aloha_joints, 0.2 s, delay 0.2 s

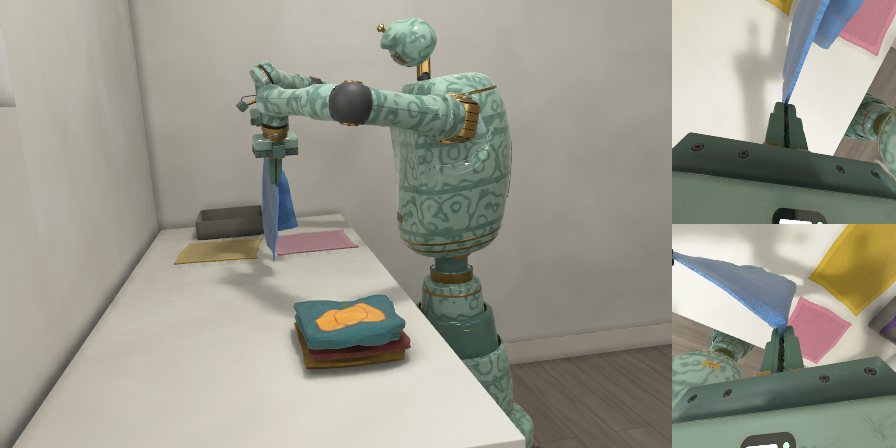R joints 116 25 -91 87 149 -123 63, 499 -114 1143, -1 -3 -100, 67 -74 2, 4. L joints 109 32 -94 97 -101 86 -40, 502 64 1081, 7 -32 -94, -98 -18 -1, 3. Torso joints 333. Base. Camera 548 1587 1282, -13 -97 -22, -99 14 -6
[1.898, 0.552, -1.635, 1.694, -1.756, 1.502, -0.700, 0.03, 2.019, 0.443, -1.592, 1.522, 2.593, -2.141, 1.103, 0.04, 0.333, 0.000, 0.000, 0.000]

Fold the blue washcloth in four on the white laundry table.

[1.966, 0.526, -1.691, 1.681, -1.761, 1.606, -0.791, 0.05, 1.934, 0.454, -1.503, 1.567, 2.557, -2.202, 0.915, 0.00, 0.333, 0.000, 0.000, 0.000]
